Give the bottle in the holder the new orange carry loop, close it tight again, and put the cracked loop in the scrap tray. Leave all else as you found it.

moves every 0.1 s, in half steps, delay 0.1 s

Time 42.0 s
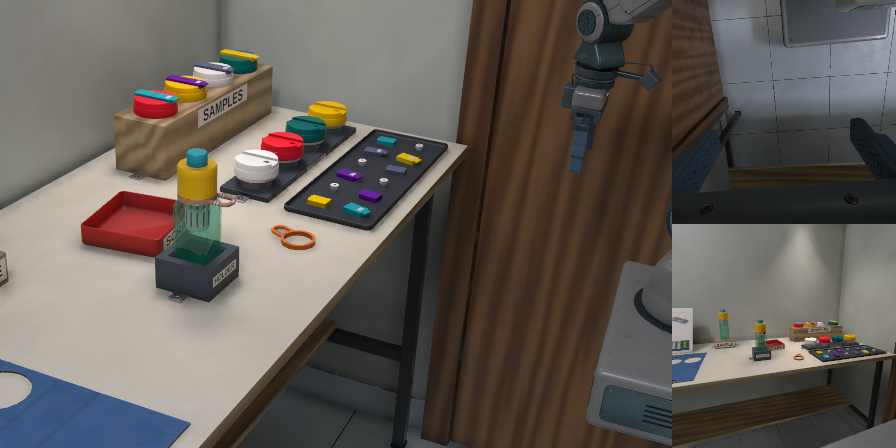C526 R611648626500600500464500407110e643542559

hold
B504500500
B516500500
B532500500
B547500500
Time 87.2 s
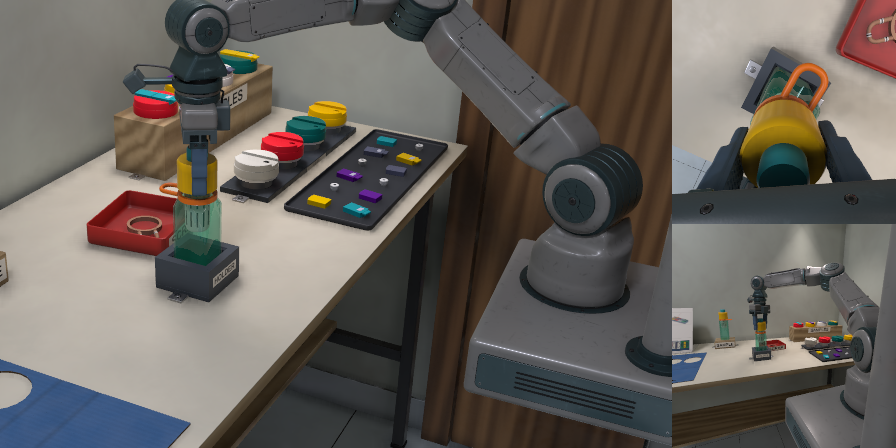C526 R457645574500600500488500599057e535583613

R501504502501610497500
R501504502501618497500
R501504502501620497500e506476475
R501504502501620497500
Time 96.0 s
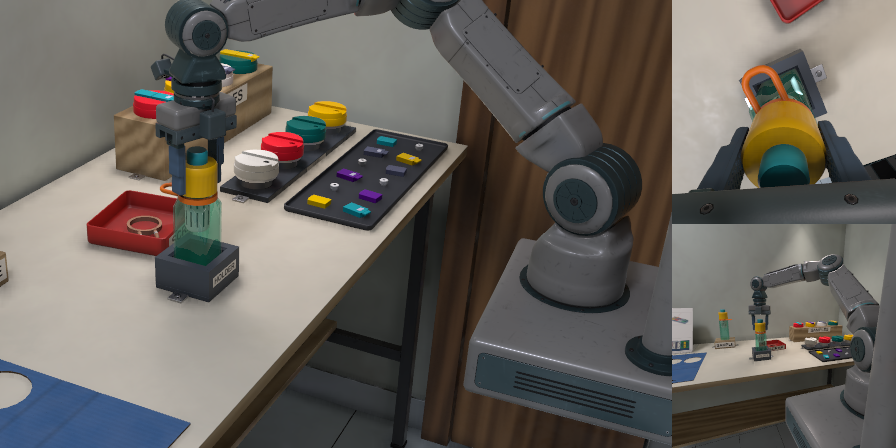C526 R457646574500600500575500566056e537576607

R501502497499620498500
R501502497499620498500
R499502498499622498500
R499502498499622498500
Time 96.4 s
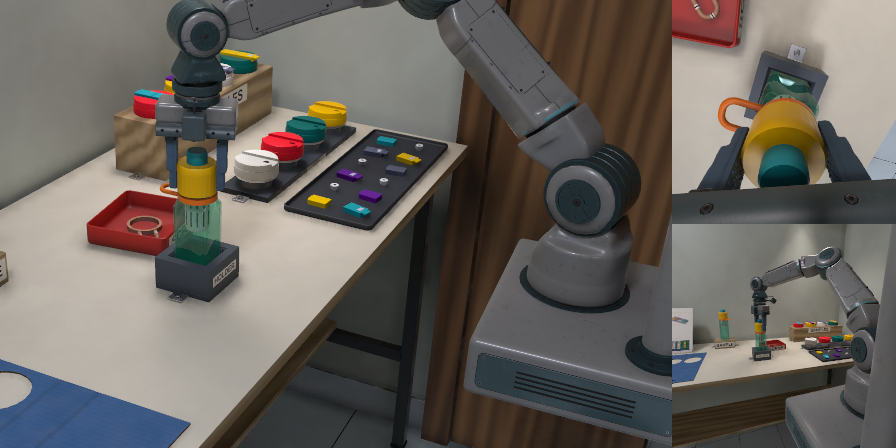C526 R457646574499600501599501490056e539572601

R499502498499620498500e504486475
R499502498497620499500
R499502498497620499500
R498502497497620499500
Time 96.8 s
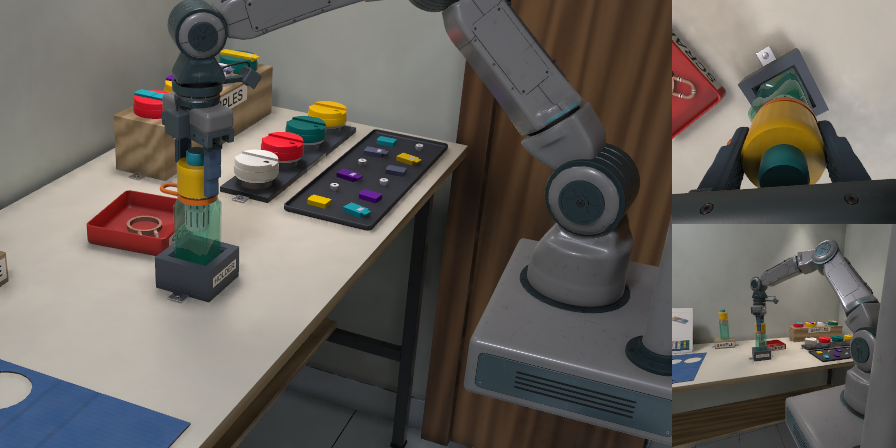C526 R457646574499600501560501420056e540568595

R498502497497620499500
R498502497497620499500
R499502498497620499500e501494478
R499502498497620499500
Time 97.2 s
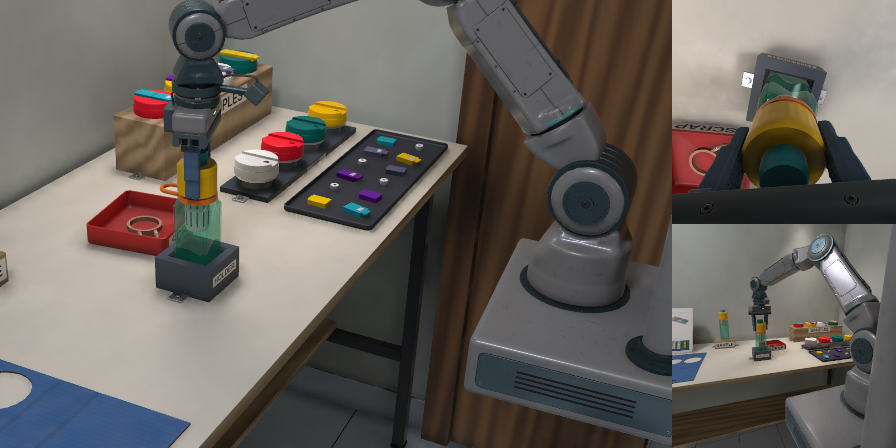C526 R457646574500600501481501402056e541565588

R499502498497622499500
R499502498497622499500
R499504498498620501500
R499504498498620501500
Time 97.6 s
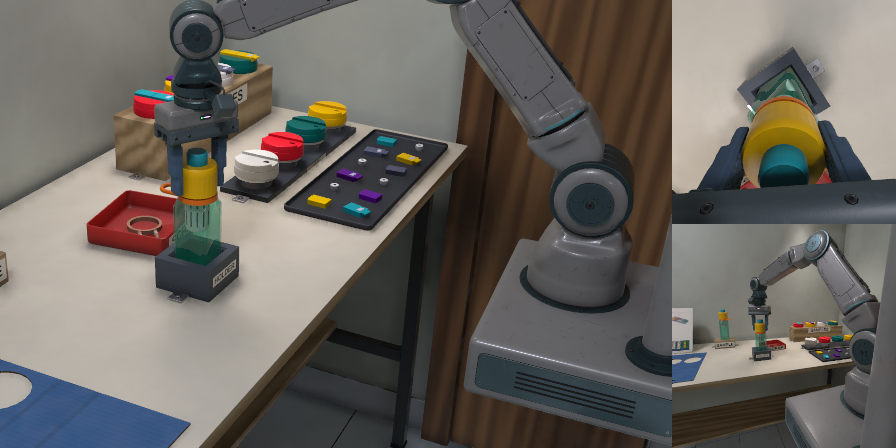C526 R457646573500600501415501448056e541564583

R500504500498620501500
R500504500498620501500e501498481
R500504500498618501500
R500504500498610501500
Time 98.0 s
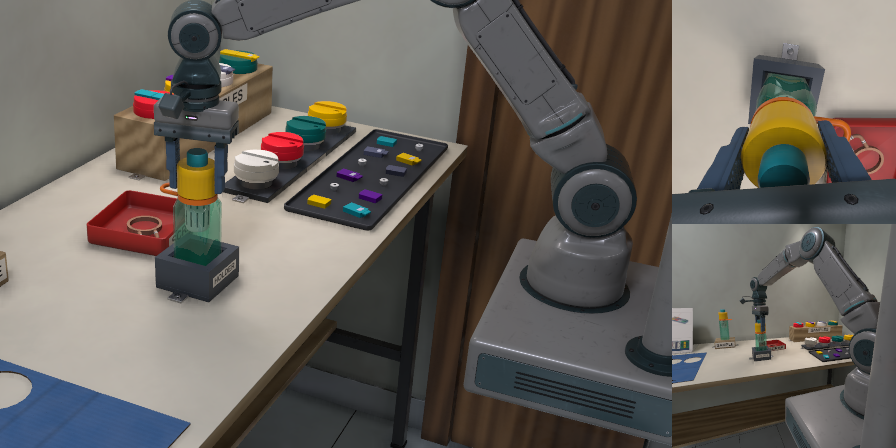C526 R457646573500600501404500527056e541563577

R500504500500598500500
R500504500500580500500
R500504500500564500500
R500504500500546500500
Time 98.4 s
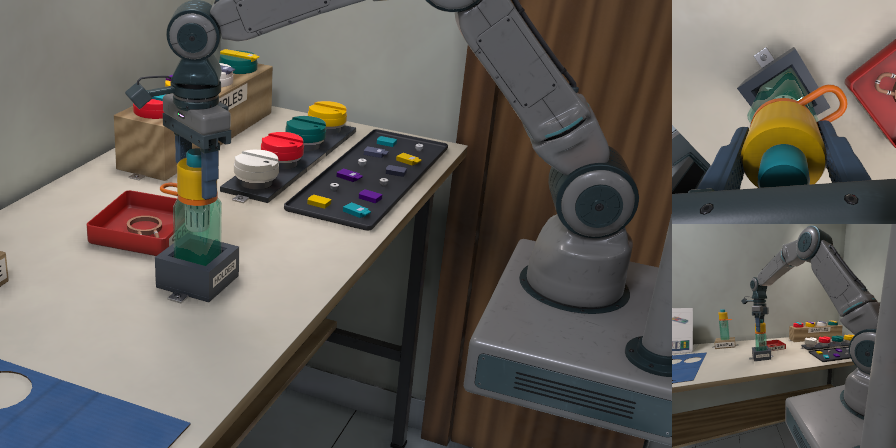C526 R457646573500600500442500582056e541563573

R500504500500534500500
R500502500500524500500
R501502502500522500500
R503502501500522500500
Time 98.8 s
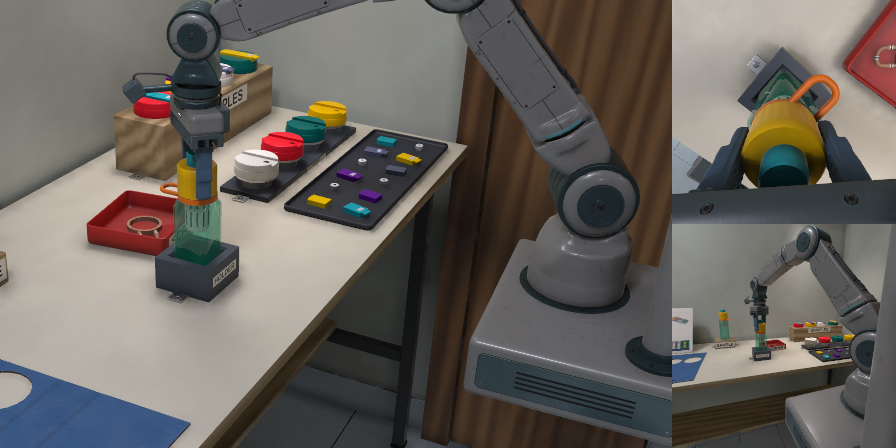C526 R457646573500600500460500592057e541563572

R503502501
hold
R503502501499514498500
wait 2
R503502501499514498520
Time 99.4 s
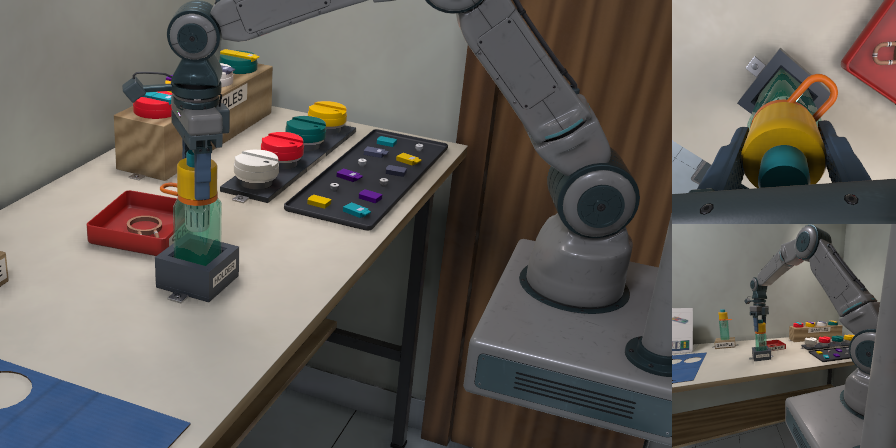C526 R457646573499600501463499593056e541563571

hold
hold
hold
R500494500
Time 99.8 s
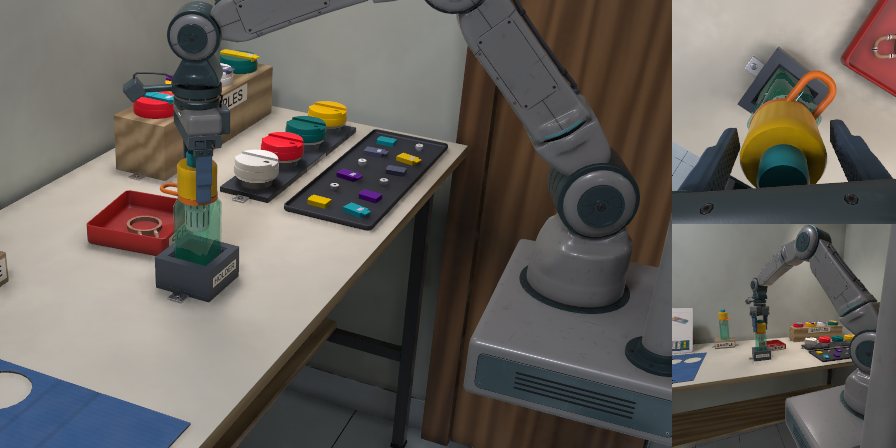C526 R457647573500600500468500595076e541563571

R500486500
R500468500
R500450500
R504428500500494500500
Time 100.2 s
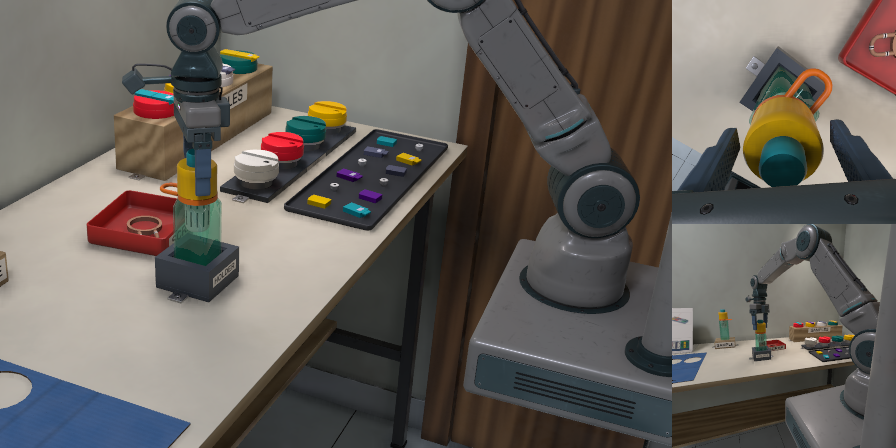C526 R457643573500600500469500595076e542562571

R512412500500480500500
R522402499500466500500
R532400500500456500500
R539410500500454500500
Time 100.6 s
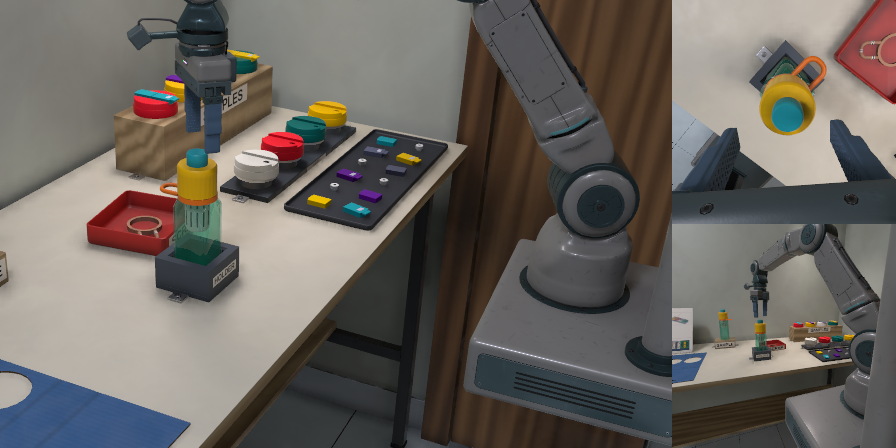C526 R460625573500600500455500589076e546559571

R539426500500460500500
R535452500500472500500
R525482499500482500500
R513500499500490500500
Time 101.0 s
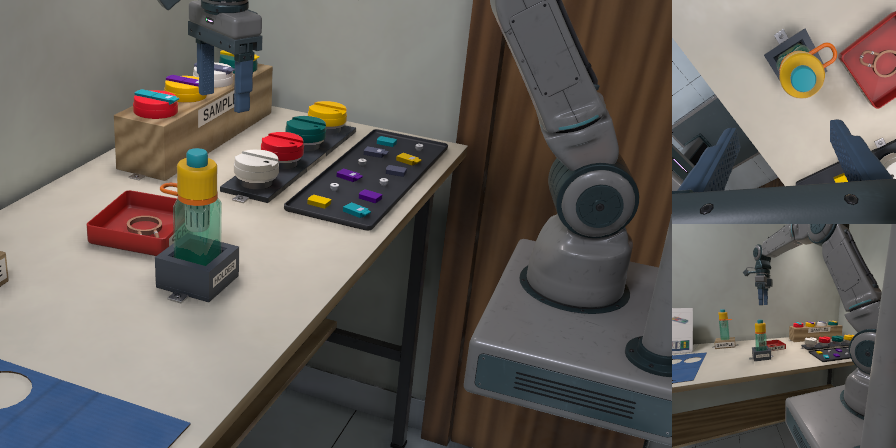C526 R467612573500600500434500575076e555554572

hold
R500502500
hold
hold
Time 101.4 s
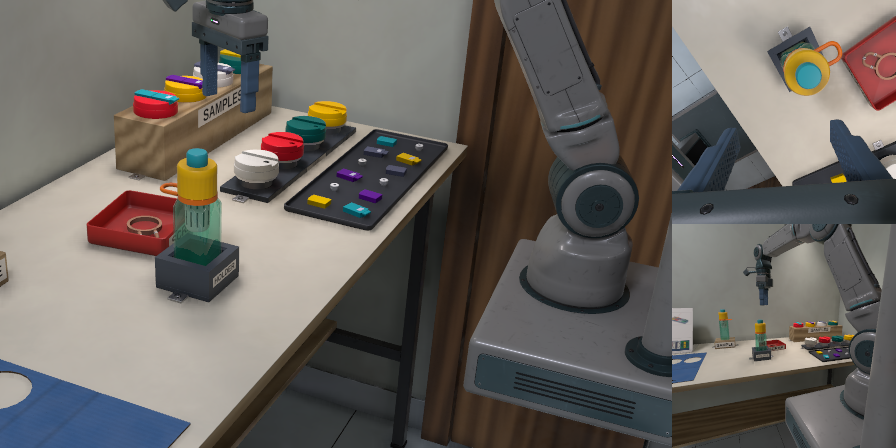C526 R468613573500600500432500573076e556553572

hold
hold
hold
hold
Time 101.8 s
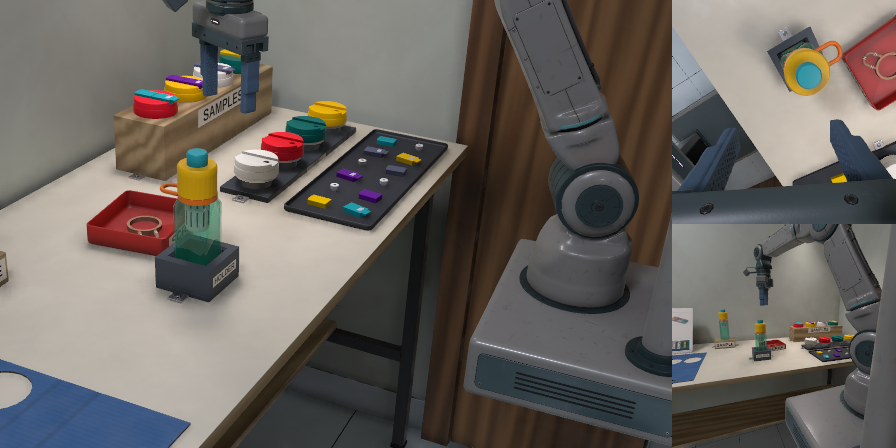C526 R468613573500600500432500573076e556553572

hold
hold
hold
hold
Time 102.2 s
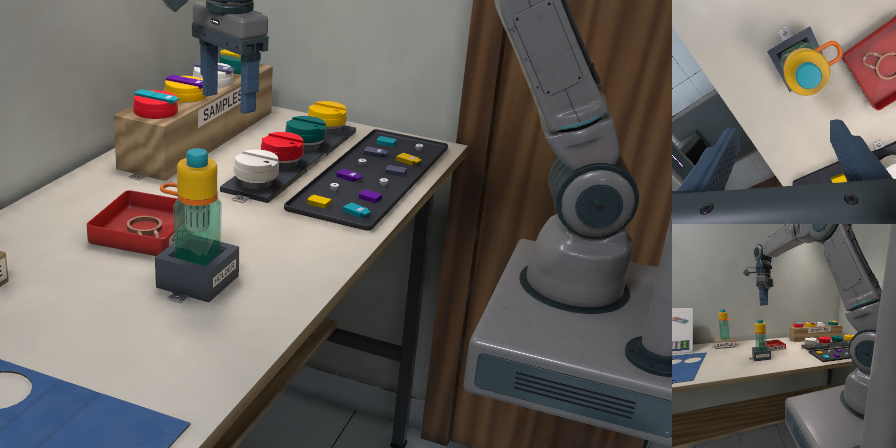C526 R468613573500600500432500573076e556553572

done
